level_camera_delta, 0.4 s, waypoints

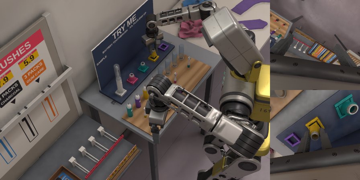R -12 1434 1446, 0 100 -1, -85 0 -53, 26. L 5 1038 683, 0 100 0, -27 0 -96, 110. Base. Camera 1514, -6 77 63, 100 8 0

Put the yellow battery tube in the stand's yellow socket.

R499503500500501500498 L500500500 B500500500
